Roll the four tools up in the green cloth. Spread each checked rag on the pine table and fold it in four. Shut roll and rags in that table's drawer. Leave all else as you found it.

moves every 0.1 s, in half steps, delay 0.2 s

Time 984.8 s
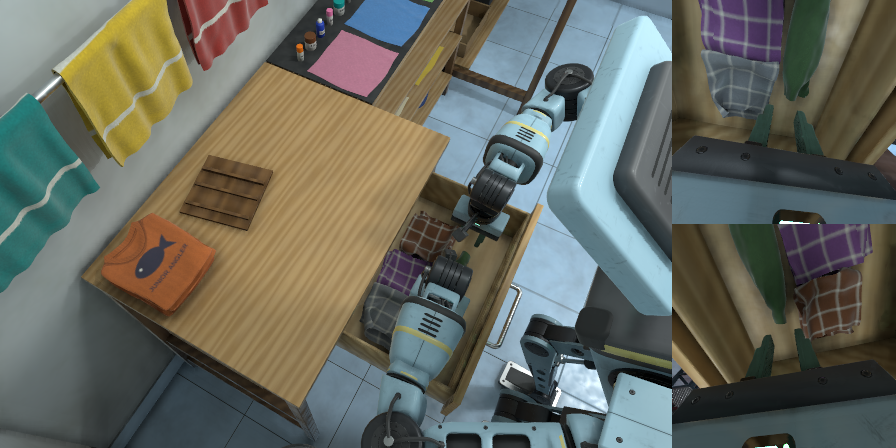C562 R573766380500600500414500550030e622708439 L546767332500600501587500450030e519709259

hold
R500500500
hold
R500500500500500500495 L500500500498500501507
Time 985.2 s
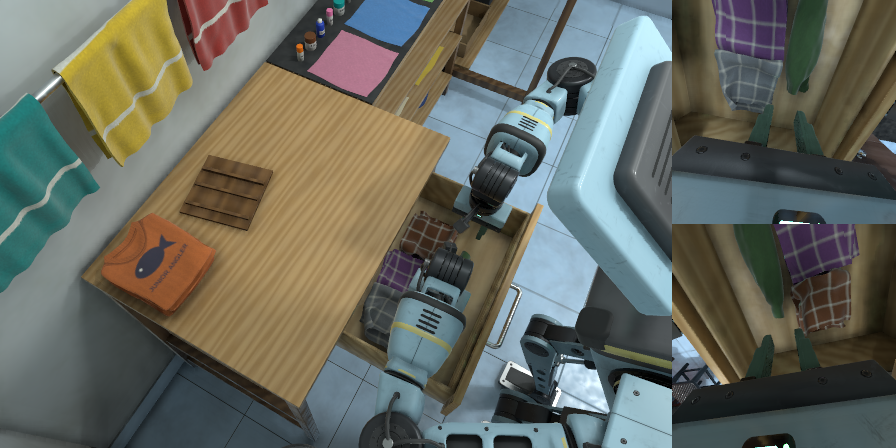C562 R573762380500600500414500551030e622706440 L545763332500600500587500450030e518708259

R503488496 L499492498
R506474490500500500495 L498482496500496500507
R512464480 L493468492502494499500
R514462472500502500495 L489456488500494500506
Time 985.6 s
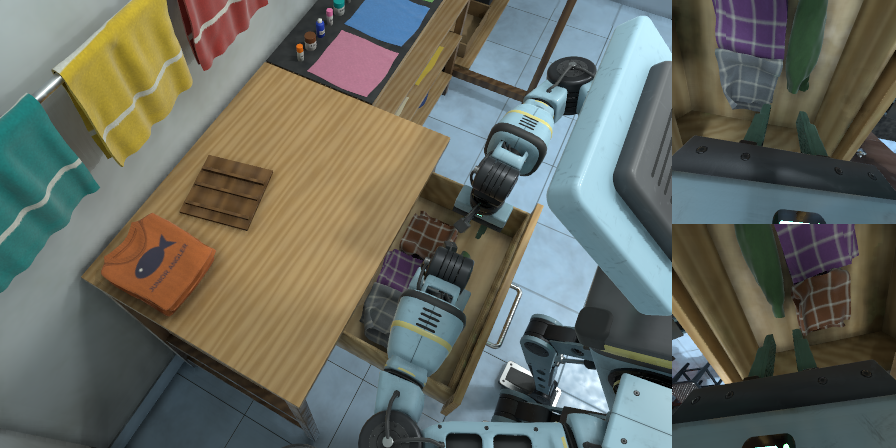C562 R574758379500600500414500551020e621705440 L545760331500600500587500452044e518707259

R517472468 L486450487500496500500
R519490464499502498495e481494490 L485454485500496500505e493468483
R523498462 L483464482500492500500
R524500457 L480472479500488500505
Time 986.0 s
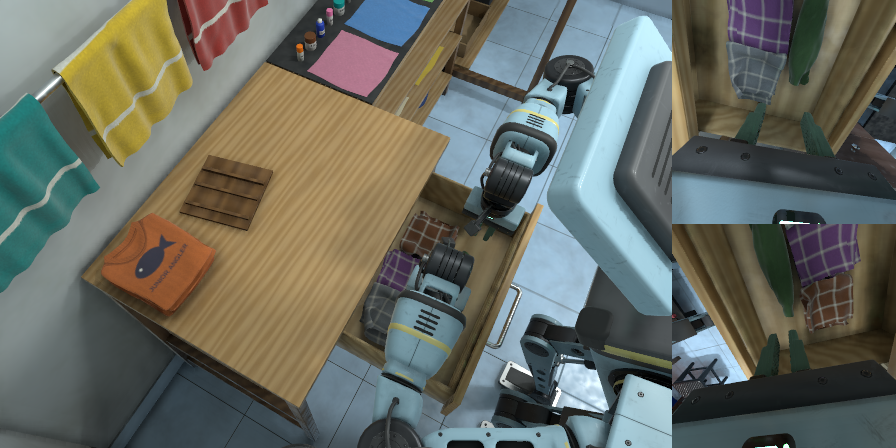C562 R578753371500600500415501552010e617703438 L542750328500600500589501455055e517701256

R527500453499502498500 L475476475500486500500
R529500450498502496497 L472476470500484500505
R530500447 L467478465499484498500
R529498445499502498497 L464478463499486498505
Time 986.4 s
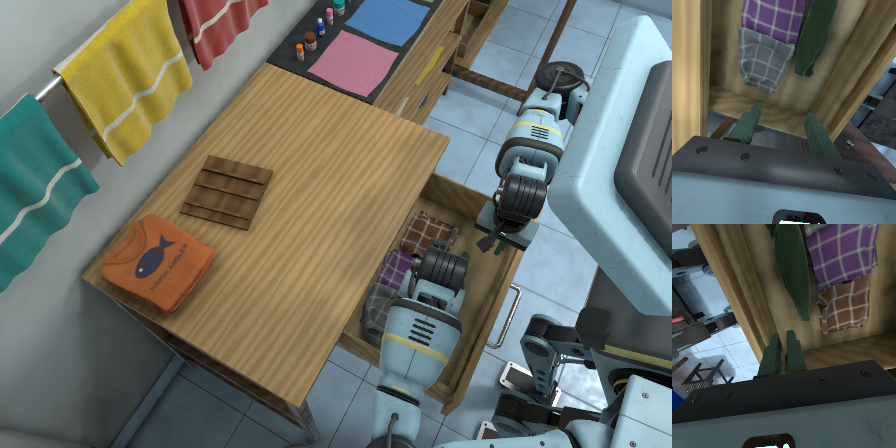C562 R583753362502600499415502553003e612705434 L537745323500600500593500464065e517697249

R529498445499502498500 L460478460500486500500
R532500446499502498500 L459480459500486500505
R531508444 L461482458498486501500
R531520444 L460484460498484501505
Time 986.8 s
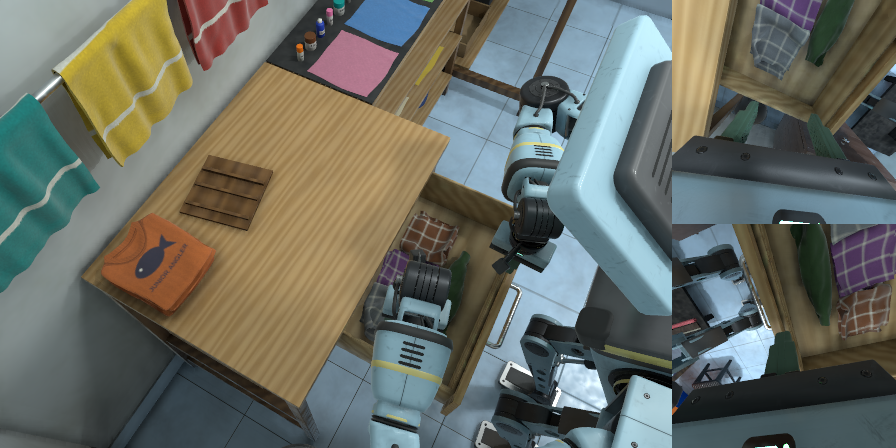C562 R591753349503600499416503554000e604709426 L528740313501600500597500476075e518695238

R523532458 L462484464500484500500
R508538477 L466486464500486500505
R500544491 L471490468500486500500e510486469
R500546496 L474492473500486500505
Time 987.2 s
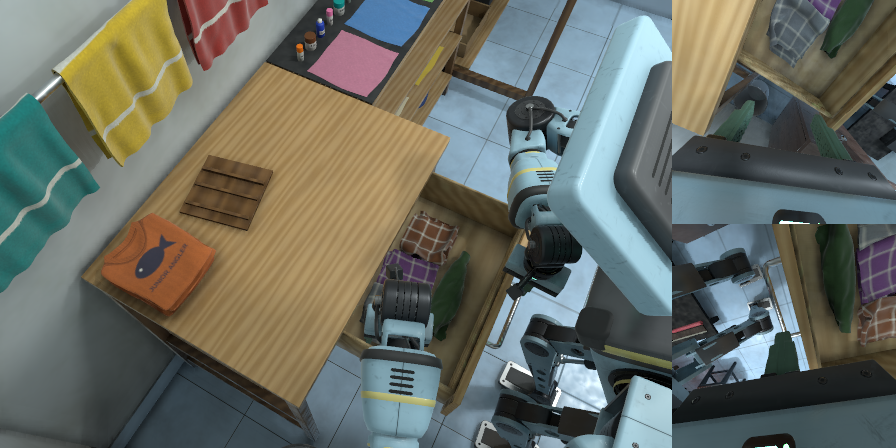C562 R594760341503600499416503554000e600715418 L520737305500600500599500487085e520693230

R501540497 L480492481500484500500
R500528500 L487494489500484500500
R500516500 L494498494500490500500
L498500496
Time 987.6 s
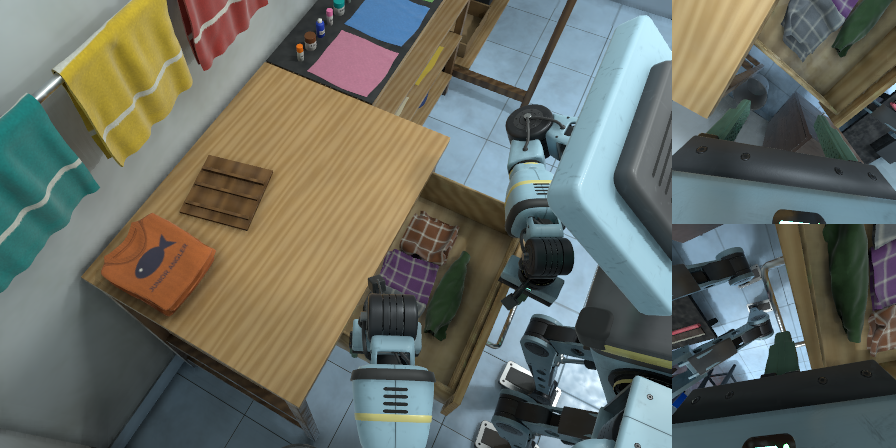C562 R594768341503600499416503554000e602719418 L516735302500600500600500497090e522691225

hold
hold
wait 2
R496500502501500502500
R491500505502500504500
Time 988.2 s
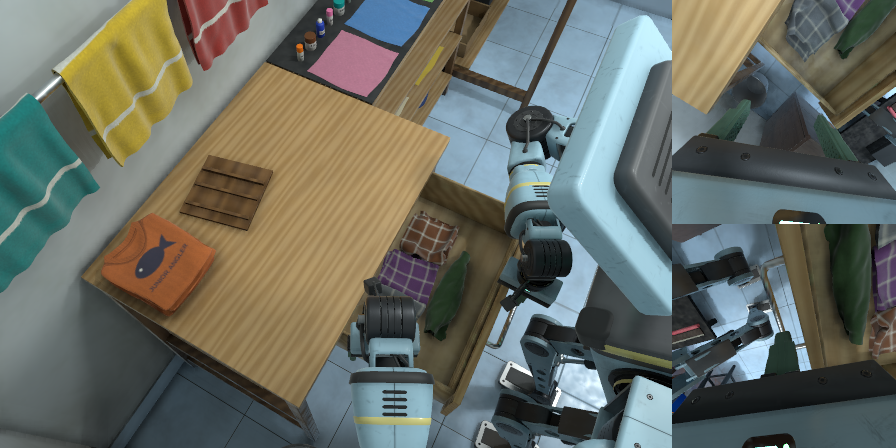C562 R594768341503600498416503554000e602719418 L516735301500600500600500499090e522691225

R489500508503500505500
R485502510503500505500
R481502511503500505500
R479502512503500505500
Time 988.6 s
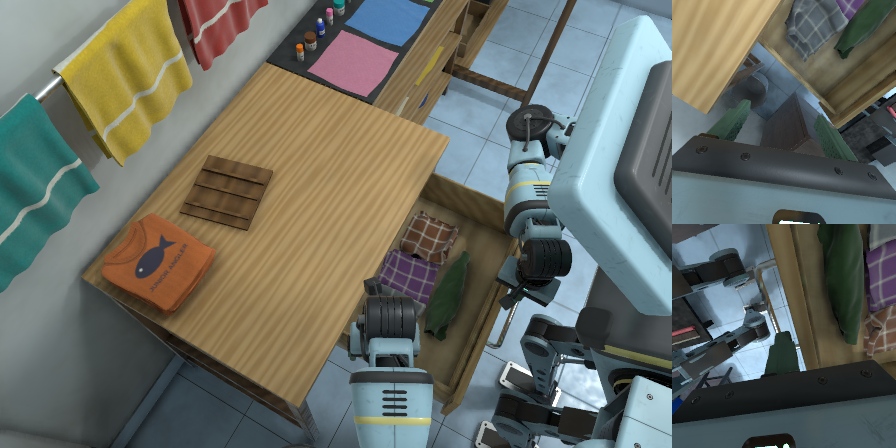C562 R592769342499600500416499554000e602719418 L516735301500600500600500499090e522691225

R475502513505500509500
R474502514506500511500e495484503
R470502516508500510500
R467502518508500510500
